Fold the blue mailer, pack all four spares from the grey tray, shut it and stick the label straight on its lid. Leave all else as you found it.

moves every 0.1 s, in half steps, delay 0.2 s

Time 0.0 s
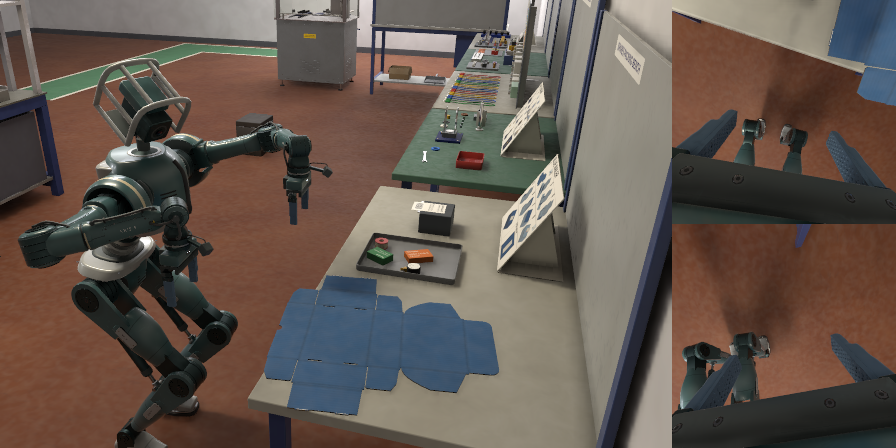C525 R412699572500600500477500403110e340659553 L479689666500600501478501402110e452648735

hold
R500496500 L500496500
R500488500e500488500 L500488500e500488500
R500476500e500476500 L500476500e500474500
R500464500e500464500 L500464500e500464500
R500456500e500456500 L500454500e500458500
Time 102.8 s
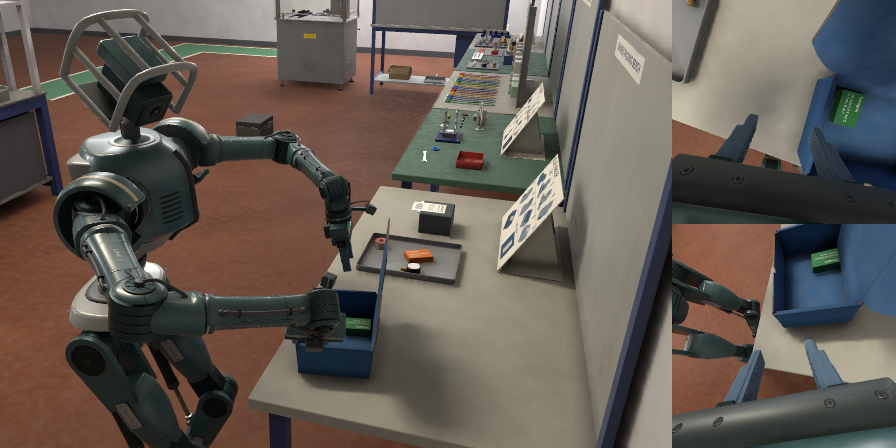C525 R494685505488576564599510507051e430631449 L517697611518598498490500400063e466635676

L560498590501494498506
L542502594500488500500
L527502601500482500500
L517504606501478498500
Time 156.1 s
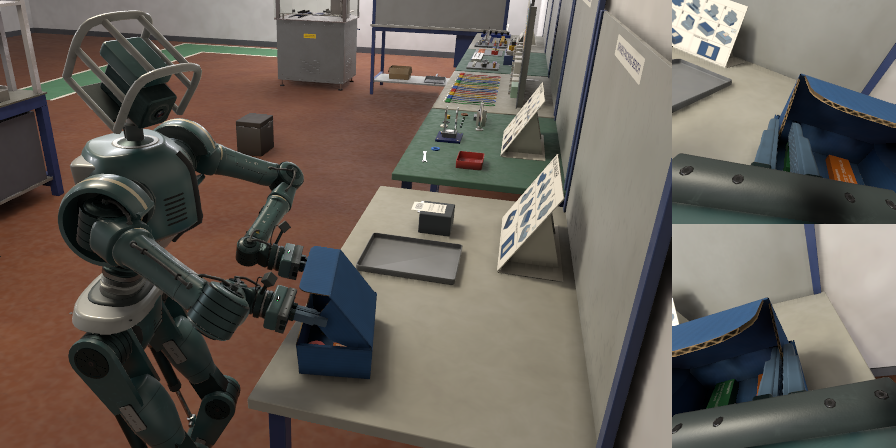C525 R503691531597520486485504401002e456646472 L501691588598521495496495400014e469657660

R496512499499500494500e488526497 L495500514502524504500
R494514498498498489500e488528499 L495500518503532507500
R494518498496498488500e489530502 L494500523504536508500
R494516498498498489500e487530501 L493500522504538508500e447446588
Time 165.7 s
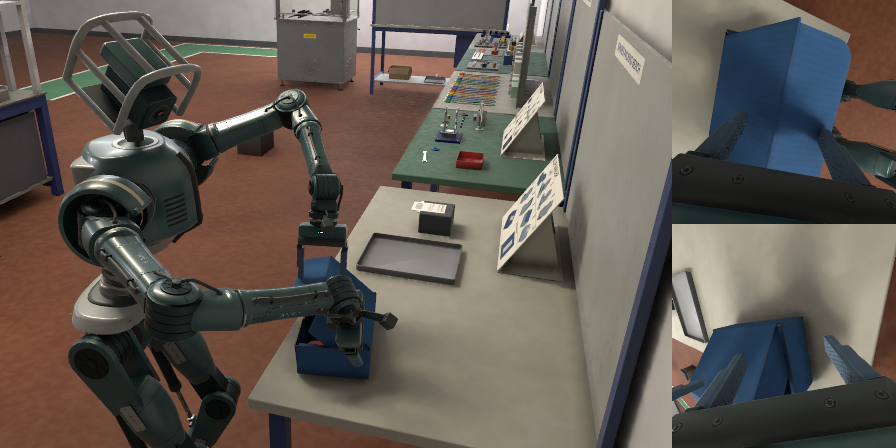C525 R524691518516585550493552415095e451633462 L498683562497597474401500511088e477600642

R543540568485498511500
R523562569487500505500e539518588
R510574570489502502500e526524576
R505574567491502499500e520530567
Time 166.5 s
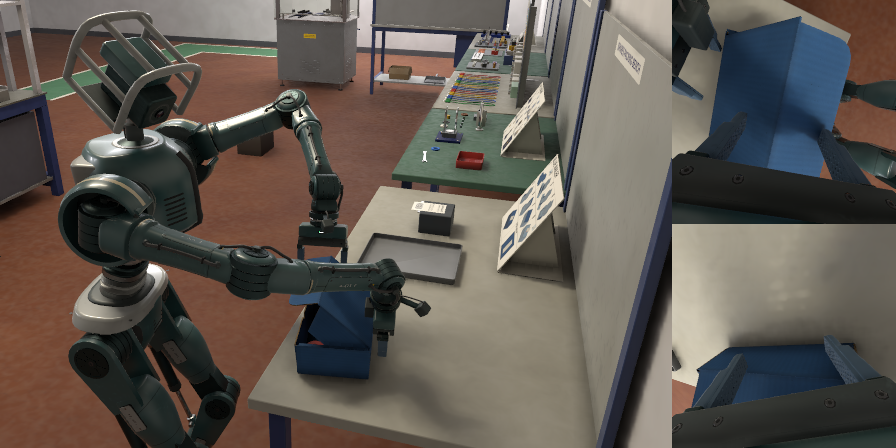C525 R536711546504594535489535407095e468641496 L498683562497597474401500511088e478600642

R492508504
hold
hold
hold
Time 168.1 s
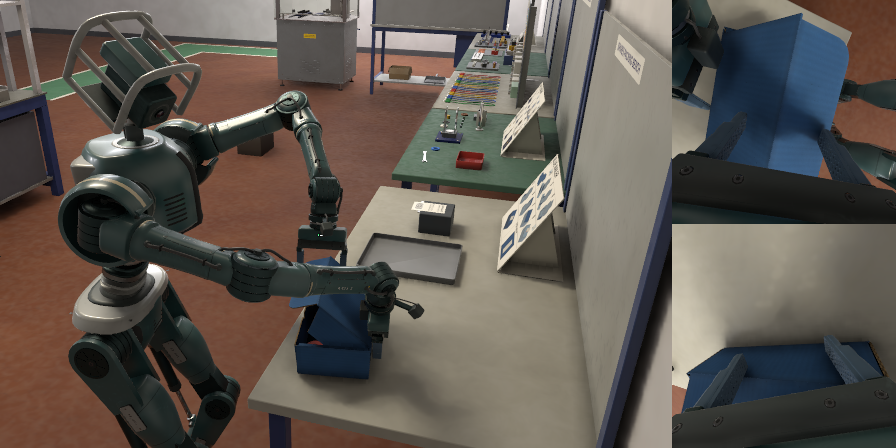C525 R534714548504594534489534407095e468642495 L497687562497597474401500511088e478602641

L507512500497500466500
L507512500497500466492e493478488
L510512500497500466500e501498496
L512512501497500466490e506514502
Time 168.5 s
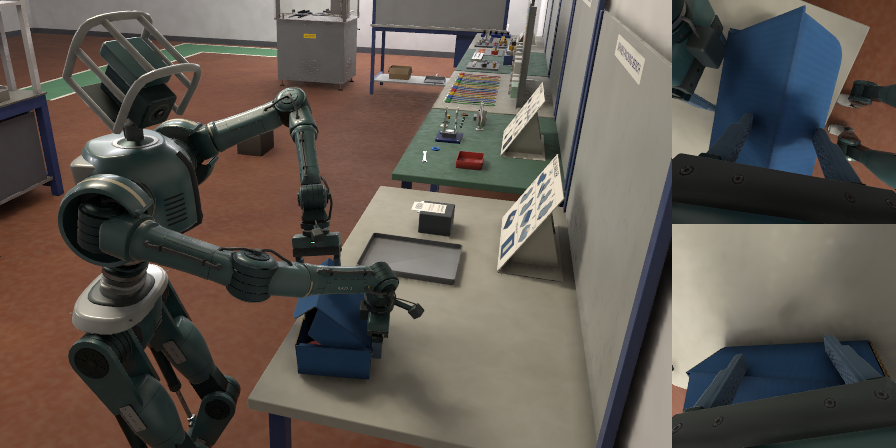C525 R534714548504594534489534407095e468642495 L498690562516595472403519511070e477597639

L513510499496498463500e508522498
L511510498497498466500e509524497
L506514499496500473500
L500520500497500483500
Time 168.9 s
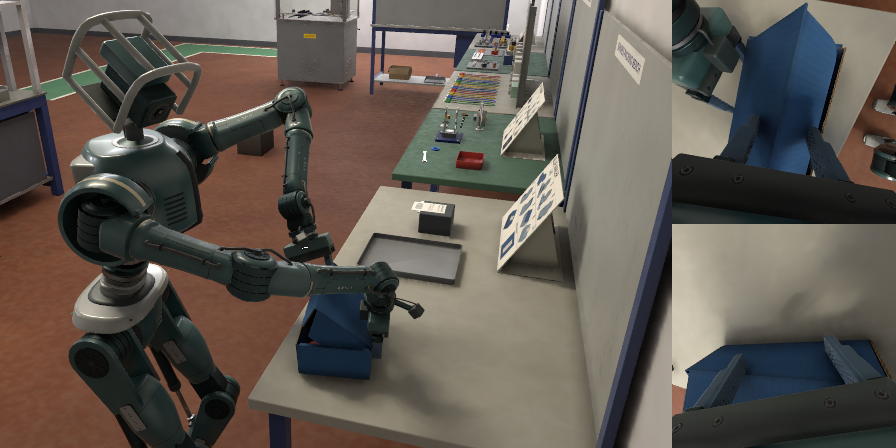C525 R534714548504594534489534407095e468642495 L500692562539587470410543510057e478600639

L496524499498500489500
L493526500499498494487
L493524500
L494520501502500501506
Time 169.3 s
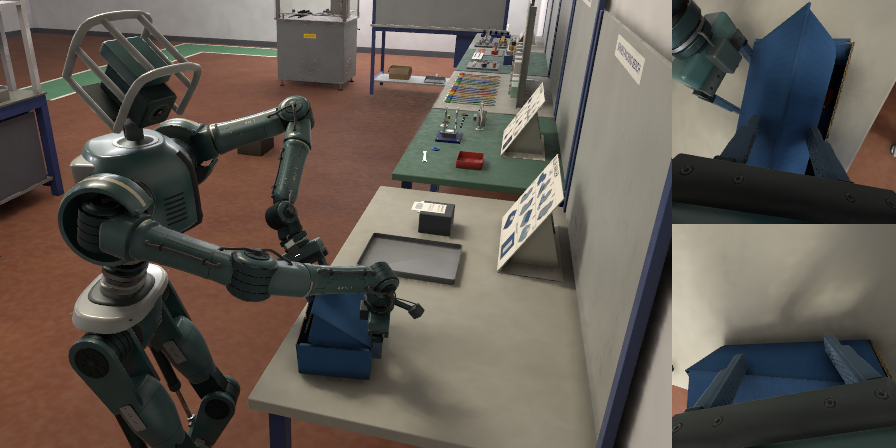C525 R534714548504594534489534407095e468642495 L499696562548582468416553510057e480606639

L493514503502500508500
L491508503502500518500
L489502502505500528500e495486507
L483502503505500535500e496490509
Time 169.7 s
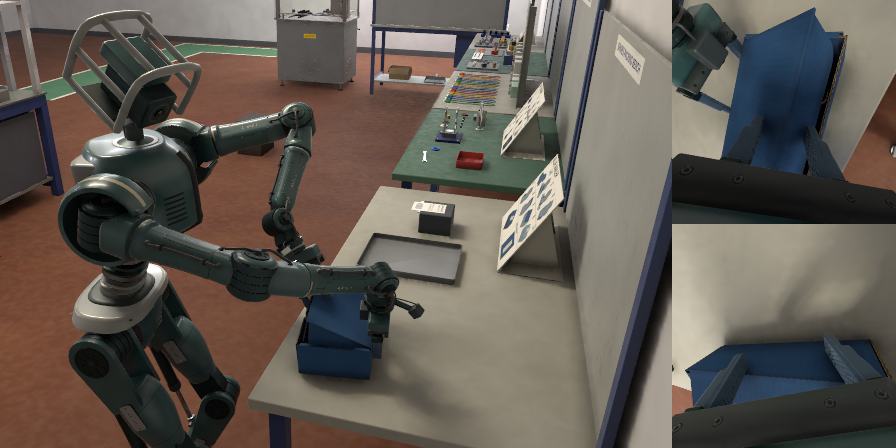C525 R534714548504594534489534407095e468642495 L496700562545584469414549510059e480607639

R500500500 L479504502504500537500e497492505
L479508502504500537500
L478516500504500537500
L480524501503500531500
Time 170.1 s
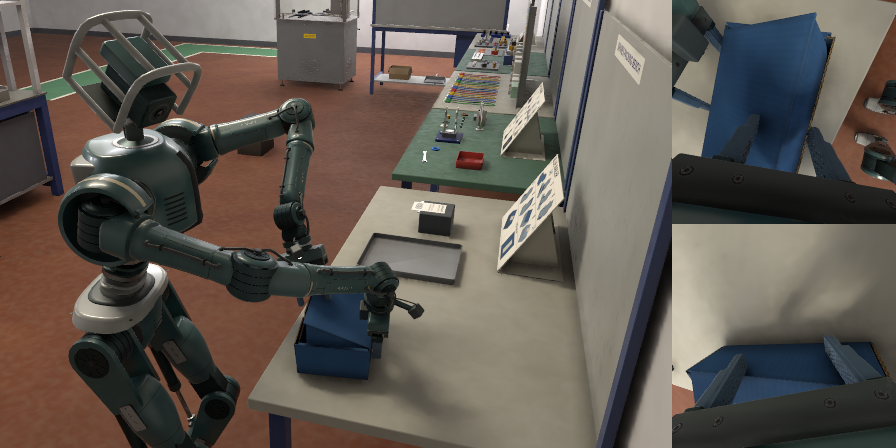C525 R533714548504594534489534407095e468642495 L493700563523593472404527511059e480605640

L483526500502502526500
L489524502503502524500
L492520502502500521500
L494520501502500518515
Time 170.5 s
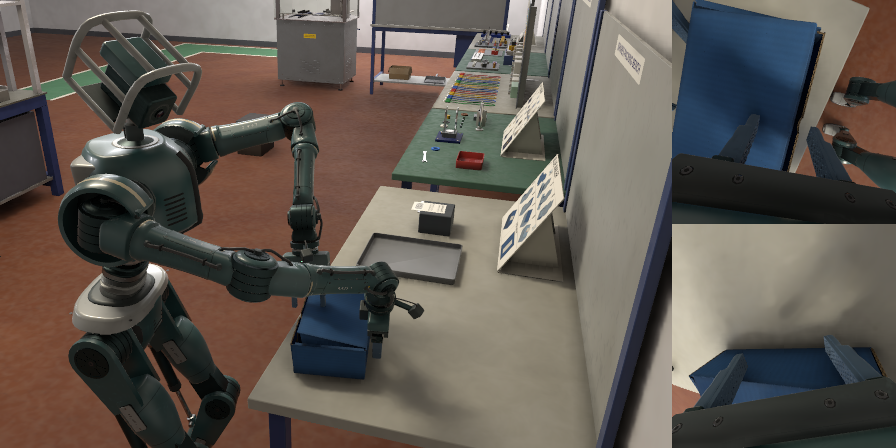C525 R534714548504594534489534407095e468642495 L490704563503596473401506512059e481611641

L494518501501500516500
L497514501501500513500e503518495
hold
hold
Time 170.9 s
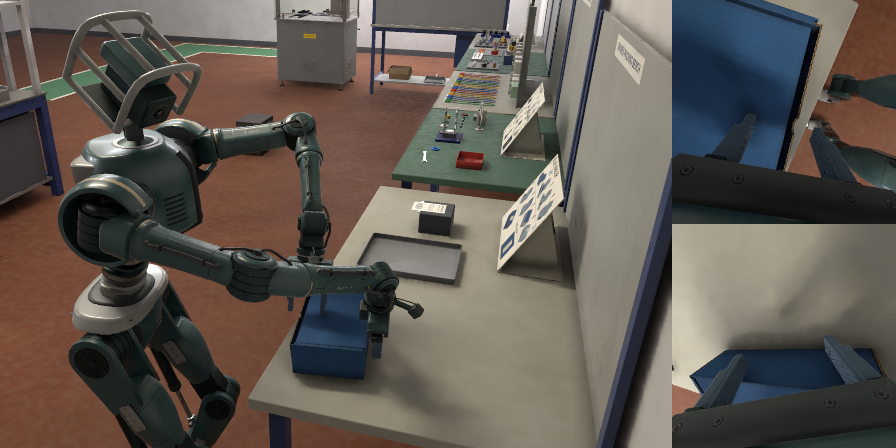C525 R534714548504594534489534407095e468642495 L488707563491596474401493511074e482616641

hold
R502484494 L501490503502500501500
R503462485 L501472506
R503434471 L505450518
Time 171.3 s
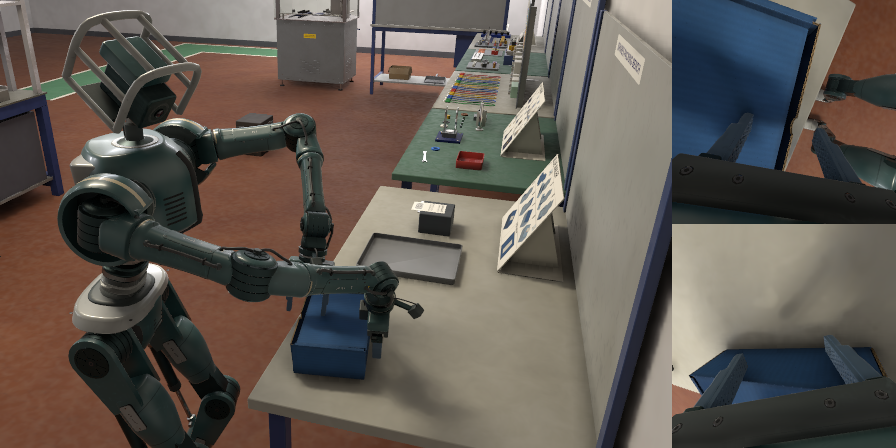C525 R533714548504594534489534407095e468641495 L488707563490596475401492511074e482616641

R499420466 L511442534500500500487
R499430470 L514448553e481472552
R498452479500498500500 L518458566500500500473e476478563
R495476487500494500500 L520464570e473484564
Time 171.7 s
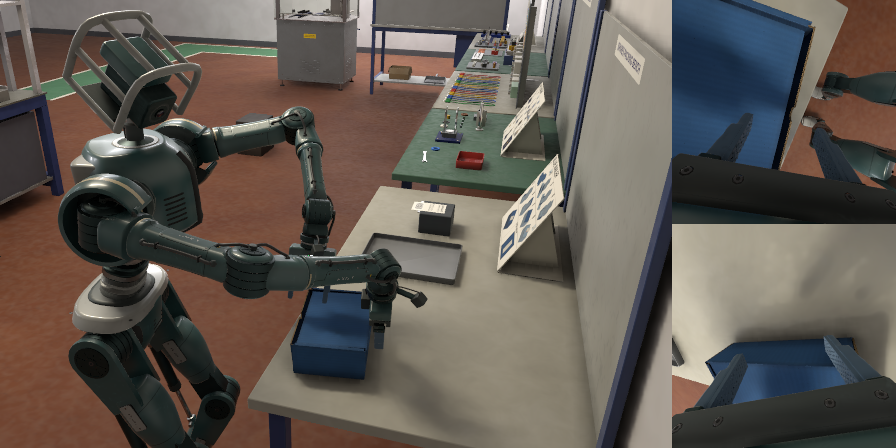C525 R534699542504594534489535407095e466634487 L490697568489596475401492511069e479610649

R491490489501488498495e494490484 L520468567500500500475e474488560
R485494487503478495500e492494480 L514474553
R480494484506470492489e488498472 L510482538
R476496479507466490500 L507492536501500498500
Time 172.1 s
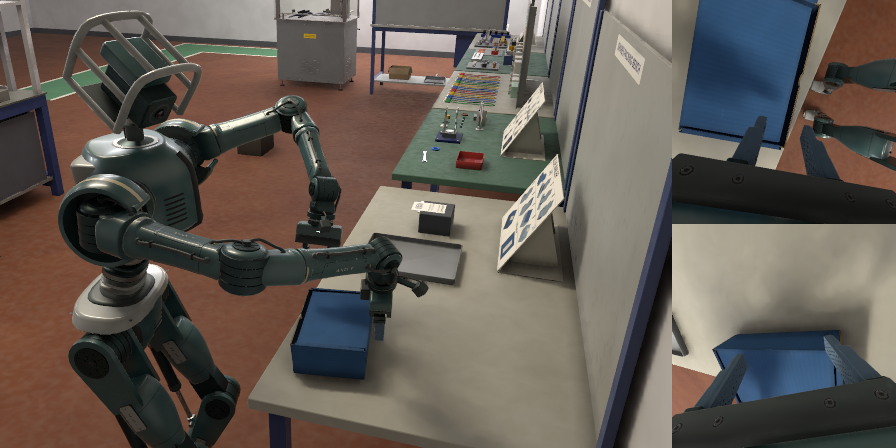C525 R532694539503594535496535406090e465631483 L494689583490596475401492511033e473607662

R476494479507466490493 L507498543502500494500
R475494480506466492500 L505502567503498488500
R475494483506466492493 L509502589504498483500
R475494483506466492500 L510502599502498482500
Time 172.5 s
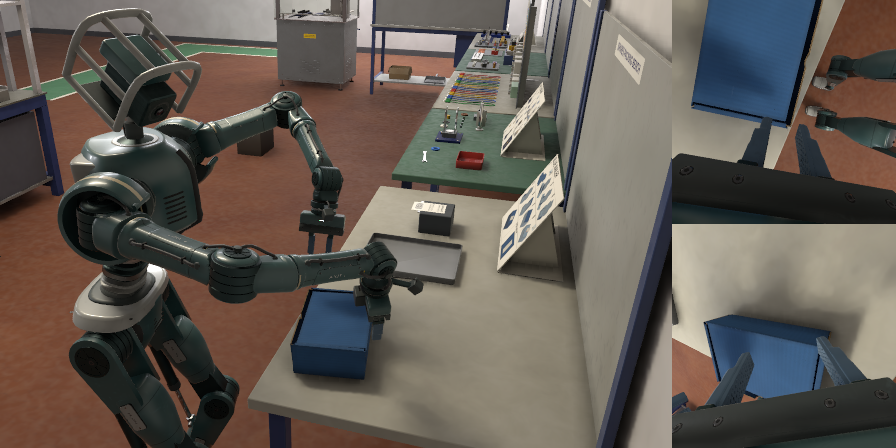C525 R527693535500592540521539410075e461632476 L495688592492597475401495511031e468607670

R476494481506466492492 L509502603502498482500e429526582
R476494479506466492500 L510502606504498481500e423544581
R476494479506466492493 L510502606504496481500e419548573
R475492480507466490500 L511500604504496481500
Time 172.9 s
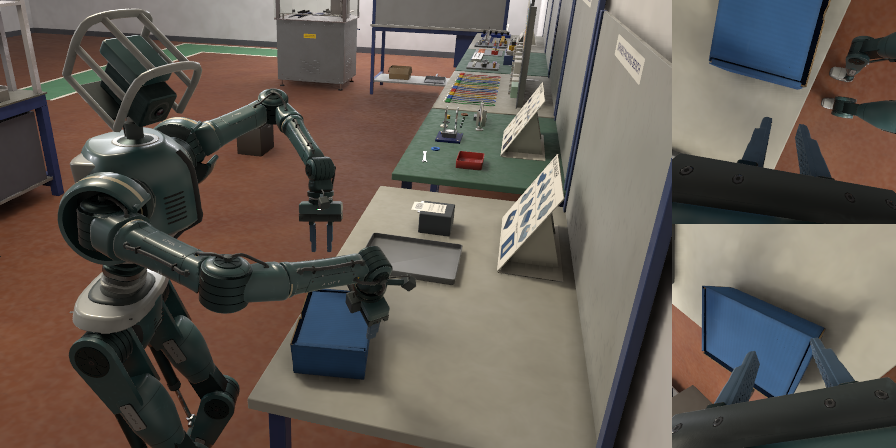C525 R522692531495590543545540420060e458634471 L497688613506597477401508509031e453612688

R475494480506466492493 L511502604504498481500
R475494480506466492500 L509502603505498482500
R476494481506466492492e487498484 L509502603505496482500
R476494481506466492500e489496485 L509500603504496481500
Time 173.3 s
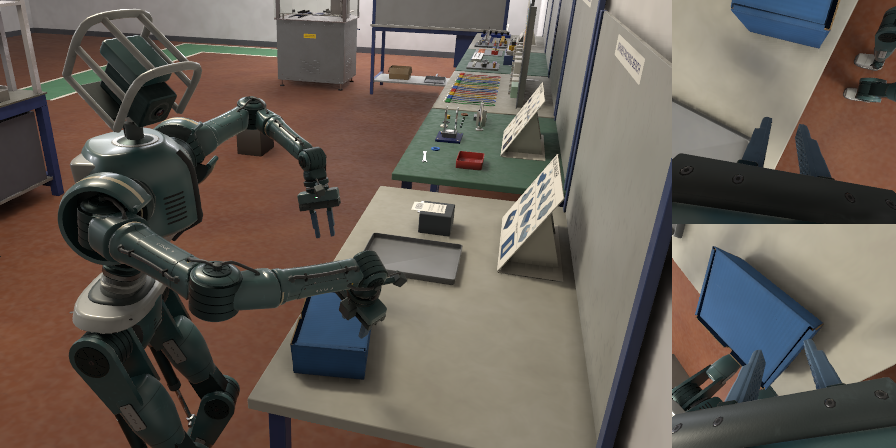C525 R517690526490589545567539437046e455635467 L499688635520596479403522508031e434620700

R476494481506466492493e492496487 L509500603504498481500
R476494481506466492500 L511502604504498481500
R476494479506466492493 L510502606504496481500
R475494480507466490500 L509502603504496481500
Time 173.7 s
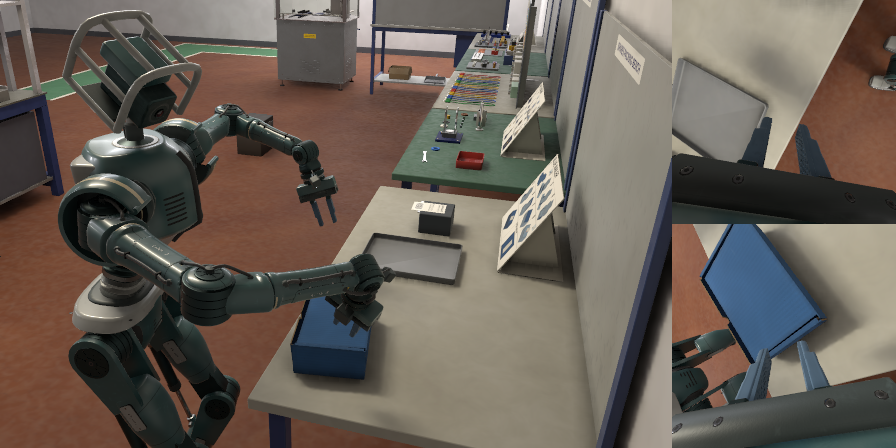C525 R512689522484588546583537458031e453634464 L501689657534592482407535507031e416628705

R475494480507466490492 L510502606504498481500e442528499
R476492481506466492500 L509500603504498481500e451524498
R476494481506466492494 L510500602504496481500e459522496
R476494479506466492500 L508504605505496482500e469520496
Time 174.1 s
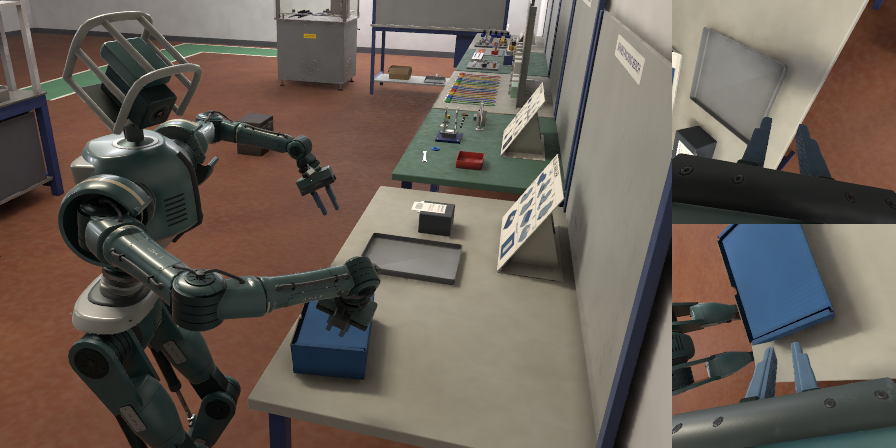C525 R506688518479587545593532482016e450634461 L503689680547587484413548506031e403634705

R478494483504468491491 L511500604504498481500e476518496
R483496486503474492500 L509502603504498481500e485512497
R488496489503482495500 L508502605504496481500e492514497
L509502603504496481500e499516497
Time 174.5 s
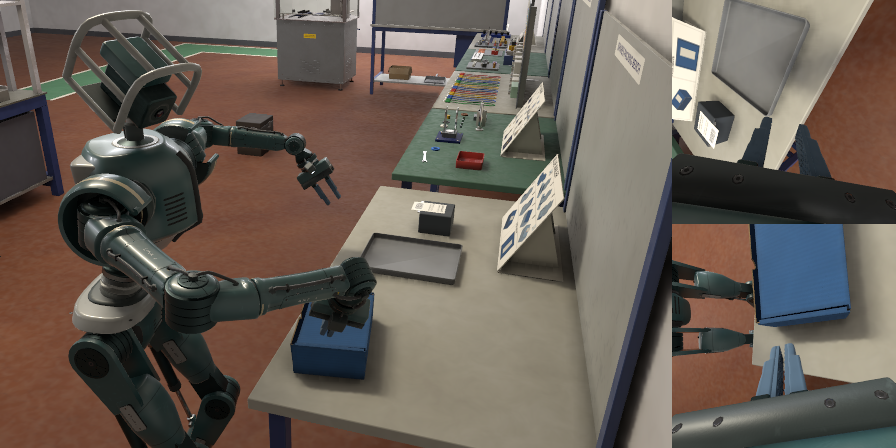C525 R501687514474587542596526506000e448634459 L505689702559580487420560506031e398637704

R498500499500498500500 L509500603504498481500
L509500603504498481500
L508500598502498482500
L507500578503498485500
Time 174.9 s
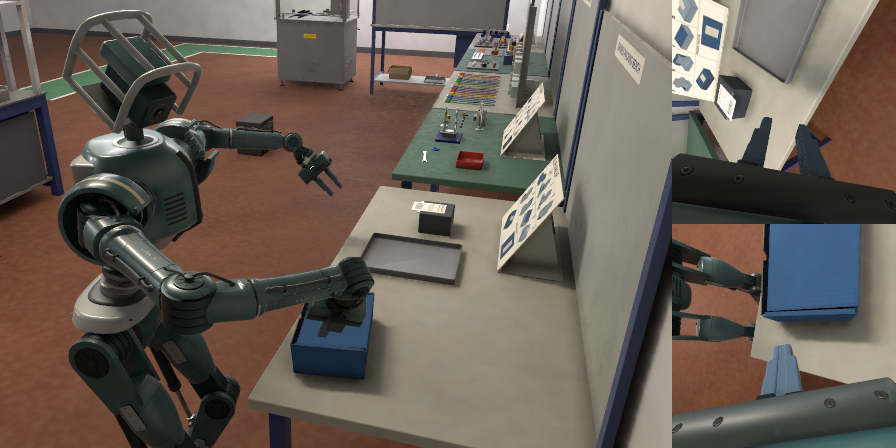C525 R500686513473587542596525512000e447634458 L507690724570571490429570506031e399640704

L505500549504498491500
L502500526503498495500
L502500508
hold
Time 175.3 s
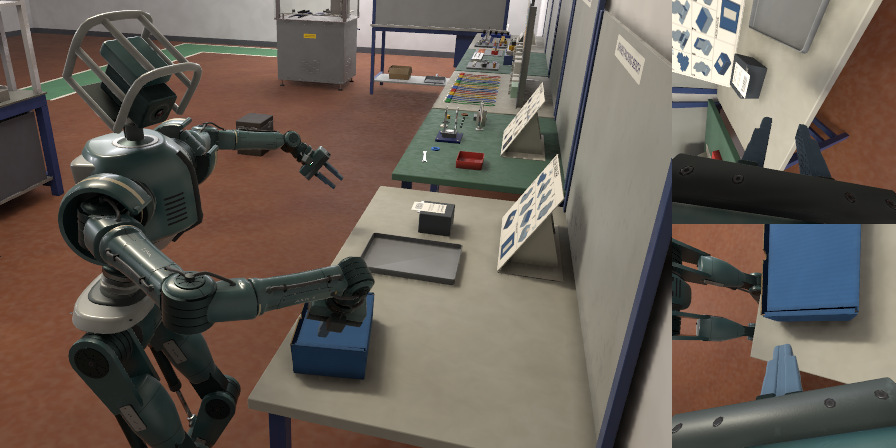C525 R500686513473587541596525512000e447634458 L508690739576565492436576506031e403641704

hold
hold
hold
B501502498
B505507494
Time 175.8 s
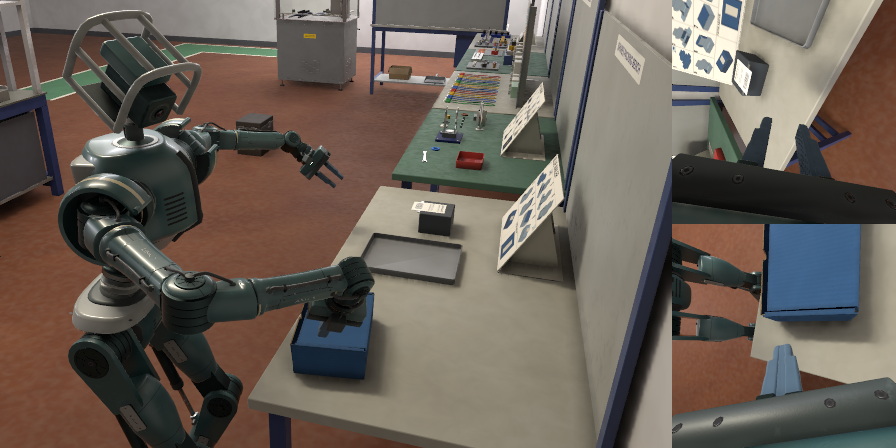C525 R500686513473587541596525512000e448634458 L508690739576564493436577506031e403641704

B509514488
B514521482
B518527477
B521531474
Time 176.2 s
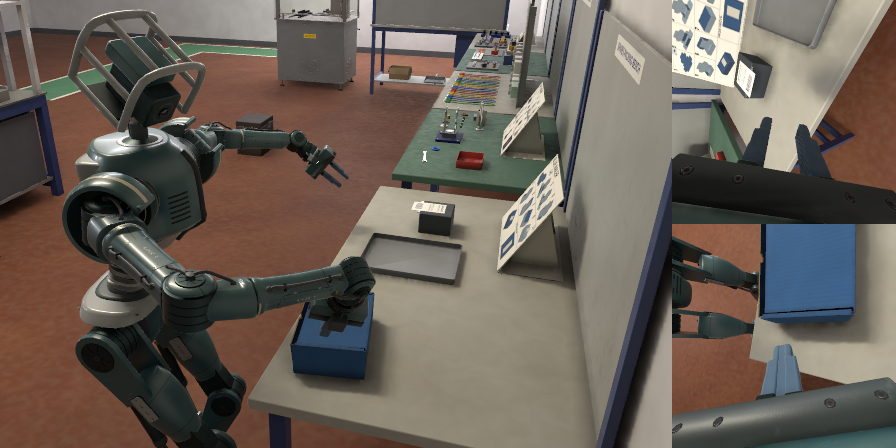C525 R502686514474587542597525508000e448634461 L517689740576564490436577508031e411641708

B522532473
B522533472
B520531474
B518528476
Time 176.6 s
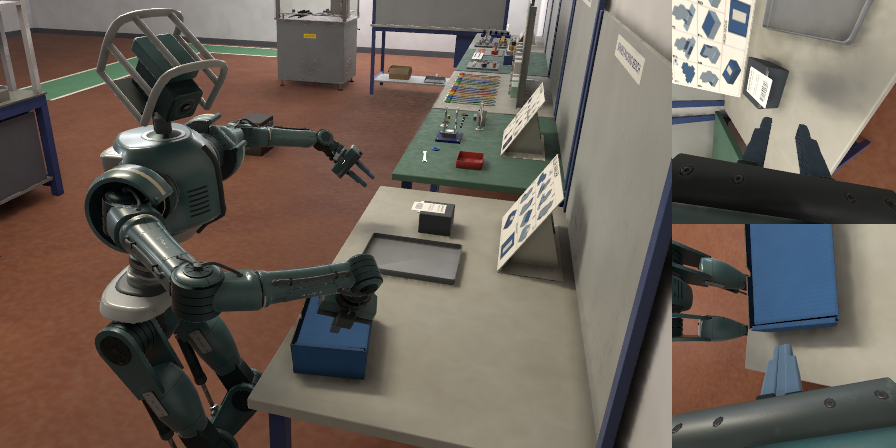C525 R508686518477587544597525501000e449634469 L541690741575564484437577513031e433641718

B515522480
B511516486
B506509492
hold
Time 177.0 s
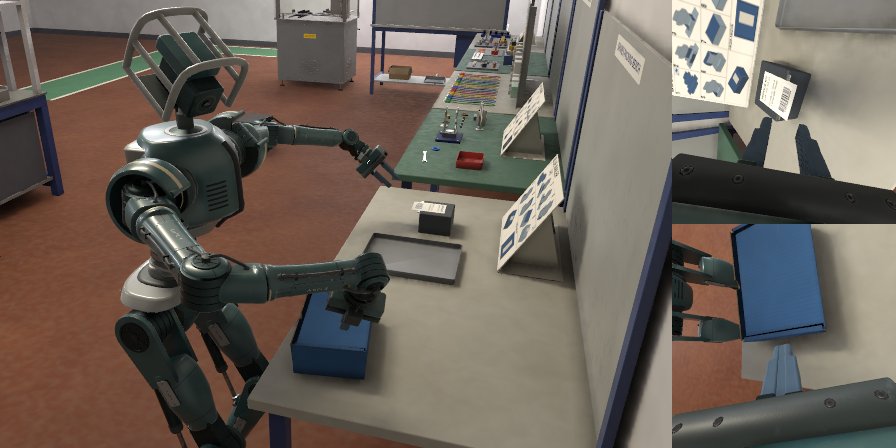C525 R513686520480587546597525495000e451634475 L559690741574564480438576517031e450641725

hold
hold
hold
hold
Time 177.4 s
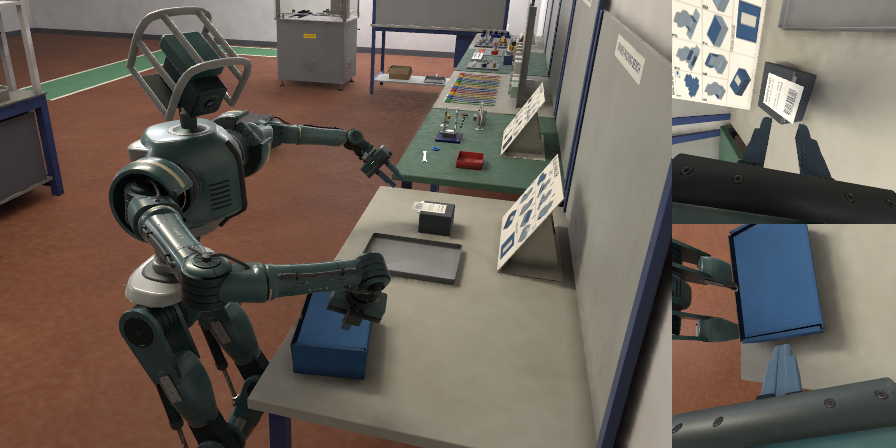C525 R513686520480587546597525494000e451634475 L560689741574564479438577518031e451641725

L509512497
L518522495e521486498
L519524496e532458500
L518524495e542444499
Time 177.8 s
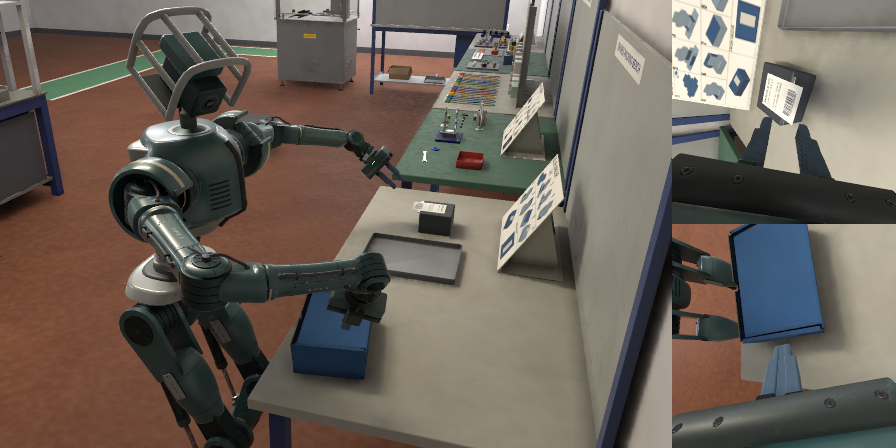C525 R513686520480587546597525494000e451634475 L562692740574564479438577517031e453640725

L513522495e538456497
L508512498
hold
hold
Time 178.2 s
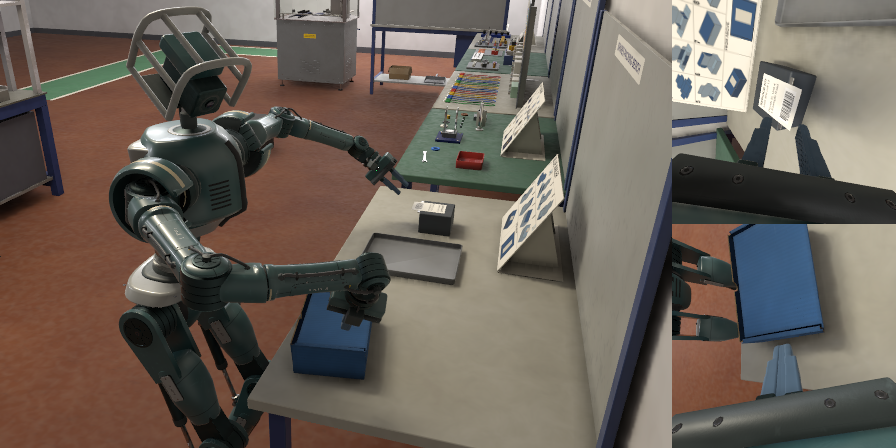C525 R513686520480587546597525494000e451634475 L565696740574565480438576518031e460631724

hold
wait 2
R500508500e500508500 L500508500e500508500
R500522500e500522500 L500524500e500522500
R500540500e500538500 L500540500e500538500
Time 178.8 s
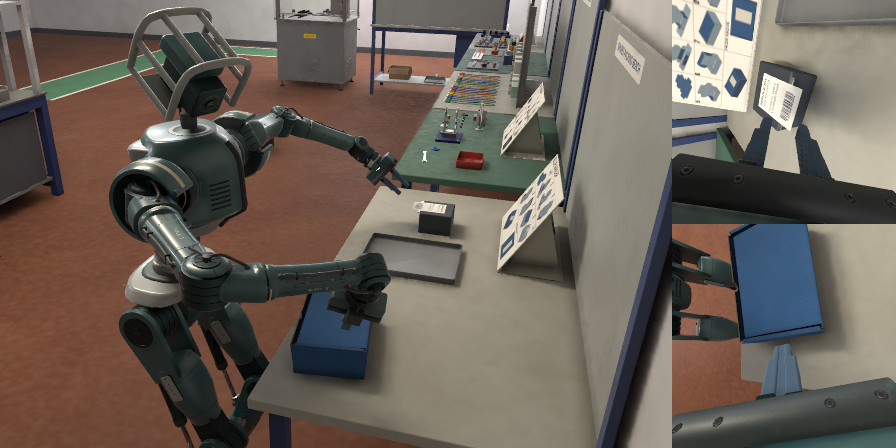C525 R513687520481587546597525494000e451634475 L565696740574564479438577517031e460632724

R500550500e500548500 L500550500e503546499
R500550500e500548500 L502550501e504544498
R500546500e500546500 L502546501e503544499
R500534500e500538500 L500534500e494544501
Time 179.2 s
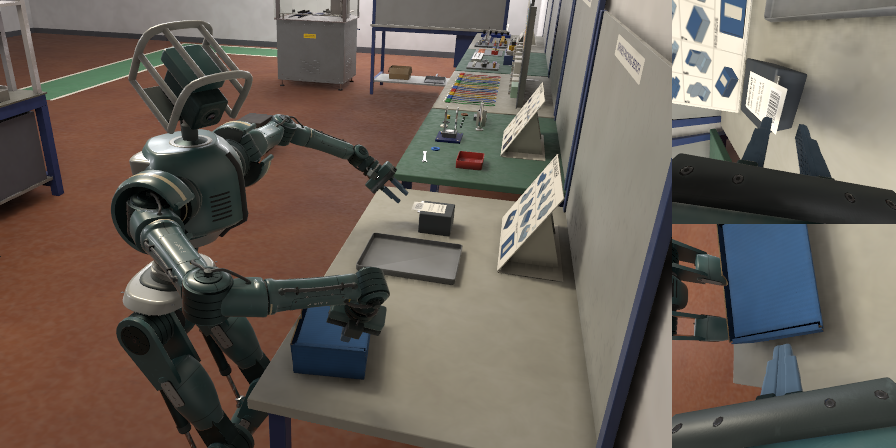C525 R513697520480587546597525494000e451644475 L565706740574564479438577517031e461641724

R500516500e500522500 L500518500e494526501
L500504500
hold
hold
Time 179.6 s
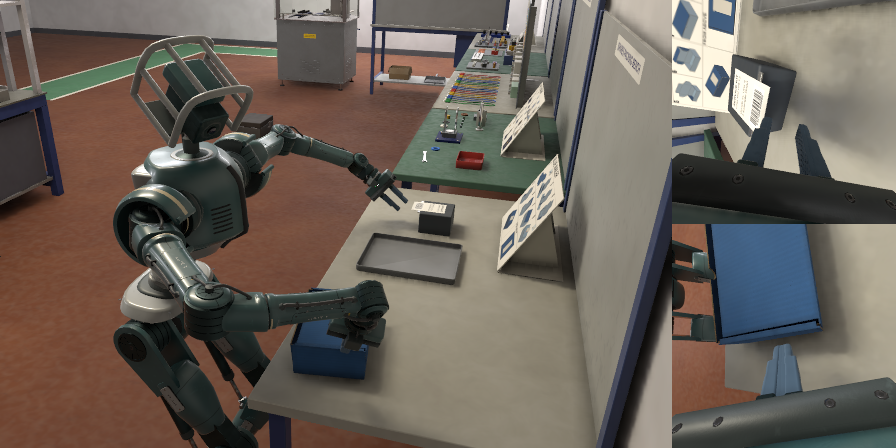C525 R513701520480587546597525494000e451649475 L565711740574564480438577517031e460646724

hold
L509492497
L521484495
L527482492
L529488493
